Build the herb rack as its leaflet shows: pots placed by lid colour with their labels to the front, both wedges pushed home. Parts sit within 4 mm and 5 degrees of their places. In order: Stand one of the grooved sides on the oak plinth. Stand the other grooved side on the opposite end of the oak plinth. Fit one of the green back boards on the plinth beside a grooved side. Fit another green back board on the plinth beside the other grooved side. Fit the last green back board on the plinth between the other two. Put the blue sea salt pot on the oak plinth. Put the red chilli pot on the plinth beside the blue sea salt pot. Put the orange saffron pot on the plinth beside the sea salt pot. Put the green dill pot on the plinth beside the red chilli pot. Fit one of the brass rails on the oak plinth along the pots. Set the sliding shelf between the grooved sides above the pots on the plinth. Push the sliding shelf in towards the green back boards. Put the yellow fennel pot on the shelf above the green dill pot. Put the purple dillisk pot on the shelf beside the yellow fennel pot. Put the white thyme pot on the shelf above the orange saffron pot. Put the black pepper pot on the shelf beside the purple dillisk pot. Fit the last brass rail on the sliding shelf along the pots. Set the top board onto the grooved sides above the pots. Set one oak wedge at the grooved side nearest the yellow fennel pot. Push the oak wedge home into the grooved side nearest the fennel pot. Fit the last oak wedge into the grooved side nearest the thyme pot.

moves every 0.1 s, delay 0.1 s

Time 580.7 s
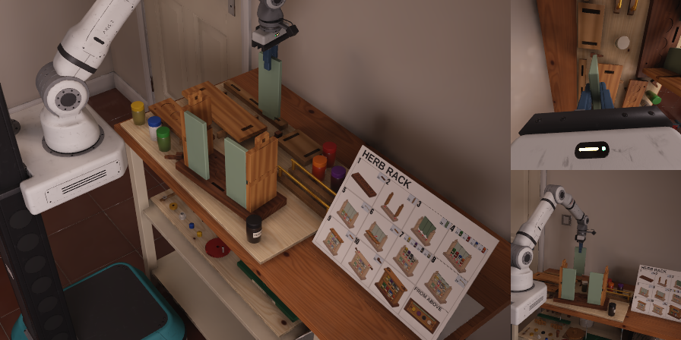C541 R507763666501600500439500421014e433662630

R480487442499483500500
R478491442500482500500
R477495442500482500500
R476498442499482501500
R476500442499481501500
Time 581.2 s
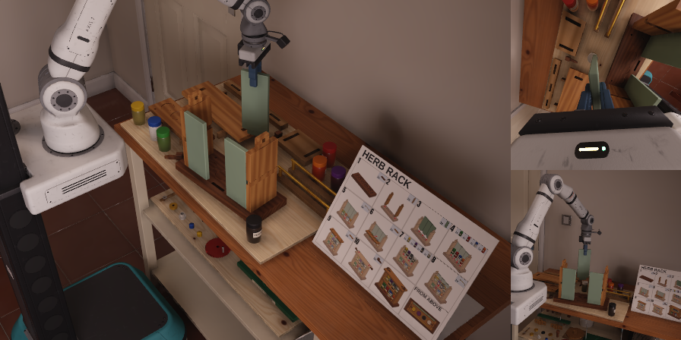C541 R496760635501600500467500406014e421651615

R474502443499482500500
R472502445499483500500
R468503448499485500500
R466504454499489500500
R463505468500499501500
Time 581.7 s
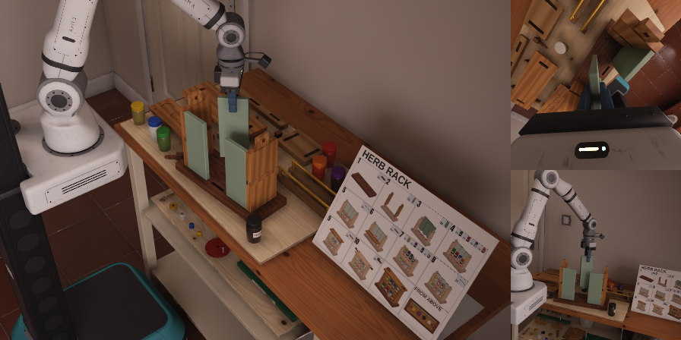C541 R481761607502600499495499400014e408645604

R463506483500511502500
R470507491500523501500
R479508493500531501500
R490509493500534501500
R498511493500533500500
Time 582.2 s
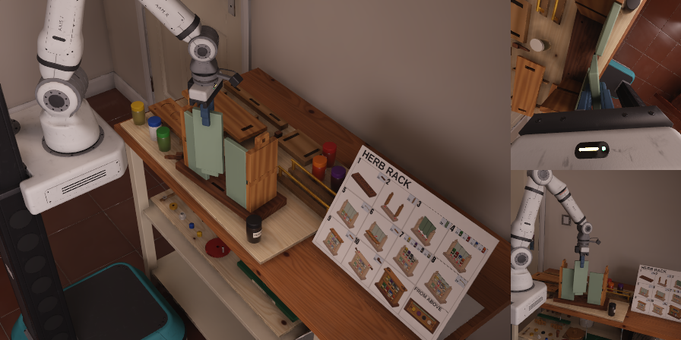C541 R467766600500600500456500410014e401643602

R503514494499528499500
R504517495499522499500
R503517497500512500500
R502514499
R500507500
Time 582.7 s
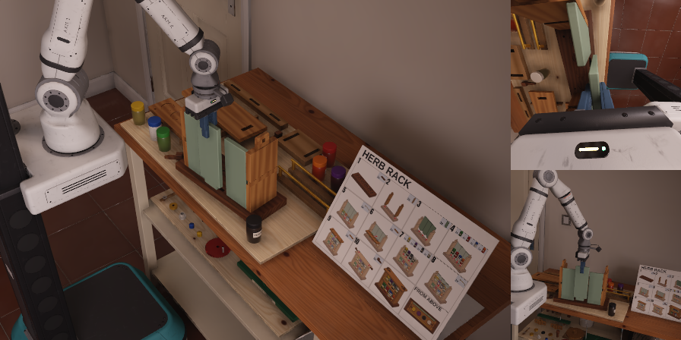C541 R469774598500600499429499429014e408645601

hold
hold
R500500500
hold
hold
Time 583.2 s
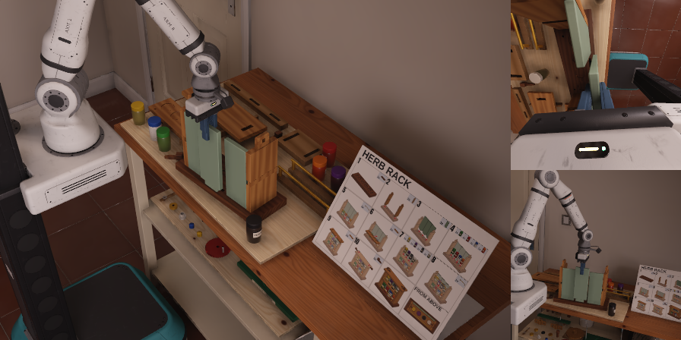C541 R468775598500600499430500429014e409645601

hold
R503499502500501500500
R506500505
R508501508
R508502508500500499500
R507504506
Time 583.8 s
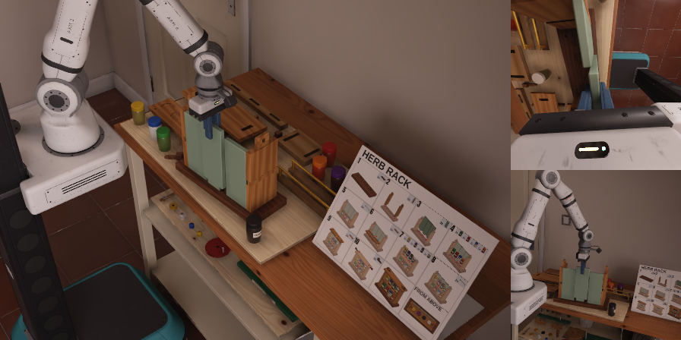C541 R471775601501600499429500430014e411646602

R504506503
R502508502
R500509501
R499511500
R500511500
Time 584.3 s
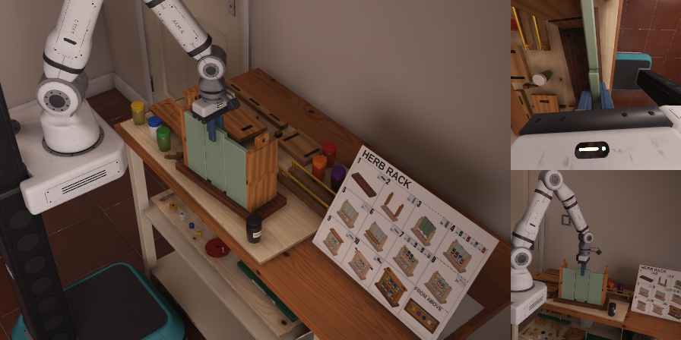C541 R472780602501600499429500430014e416648603

R500506500
R500502500
hold
hold
R500501500500500500516
hold
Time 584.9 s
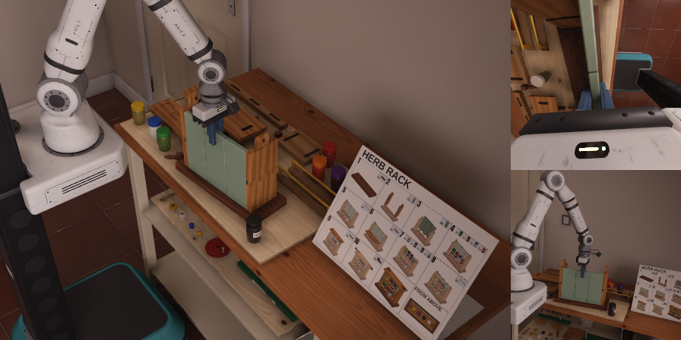C541 R472781602501600499429500430014e417648603

hold
hold
hold
hold
R500494500
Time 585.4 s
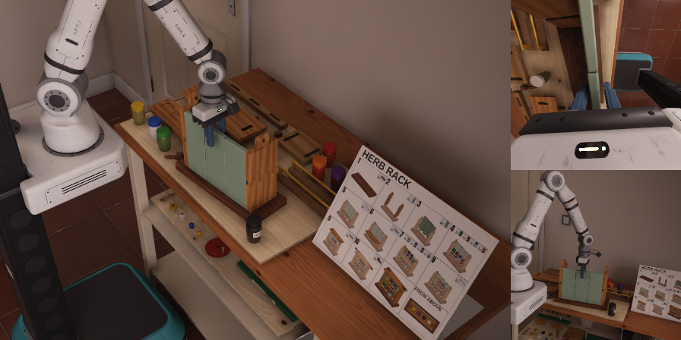C541 R472782602501600499429500430030e417648603

R500485500
R499476502
R497470504500499501500
R489468513502498503500
R478467528504496505500
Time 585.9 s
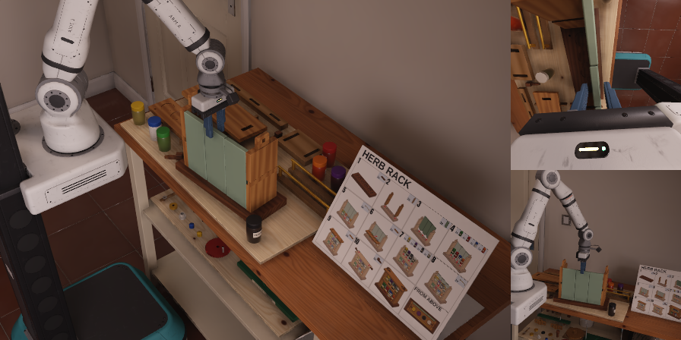C541 R471771603500600499430500429030e406644603

R469470541506493507500
R463474548508492508500
R461483551509491509500
R459493553510490509500
R460508553509490510525
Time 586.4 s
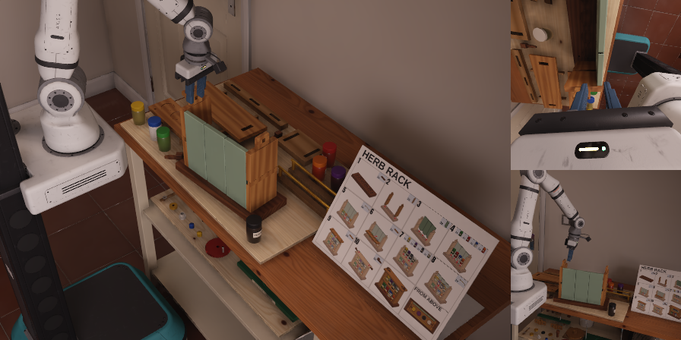C541 R454758626487599510440500420030e392641606

R463525549508491510500
R467538544506492509500
R469544541505492508500
R469547538505493508500
R469549536504493507500
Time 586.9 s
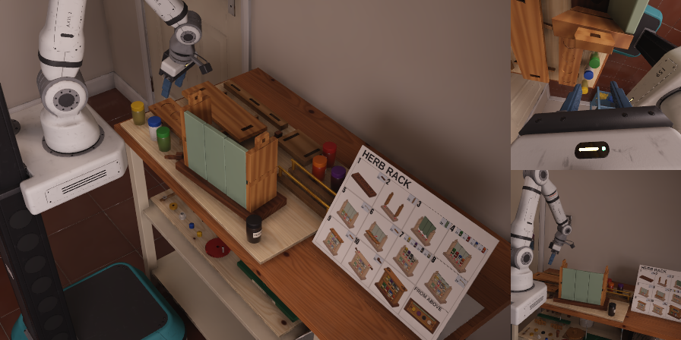C541 R435774650469593518453501412055e406645618

R470550533503494506500
R471551531502494505500
R475549526501495504500
R482544519501496503500
R489535511
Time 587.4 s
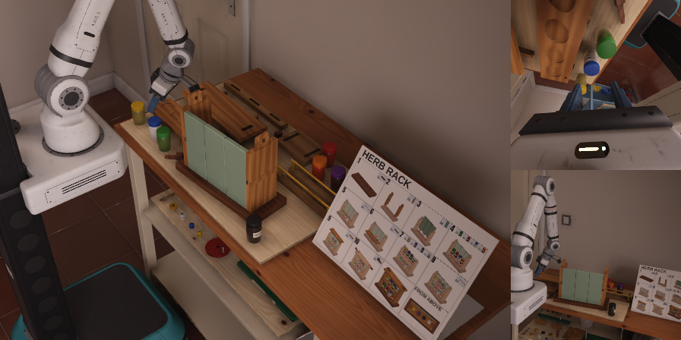C541 R421799666458589517463500407055e425661641

R494525504
R498515500
hold
hold
hold
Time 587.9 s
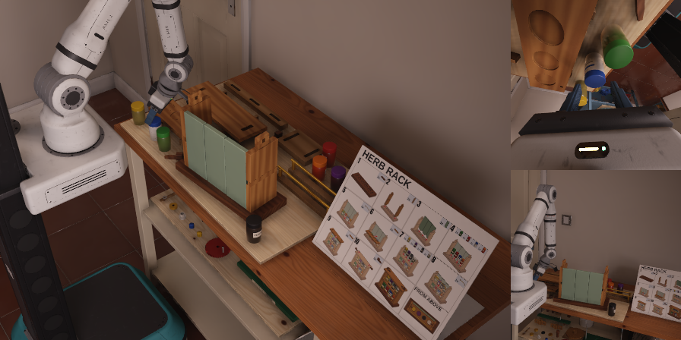C541 R418809668457589517464501407055e429666646

R500500500
hold
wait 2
R500505500
R500511501
R500516501
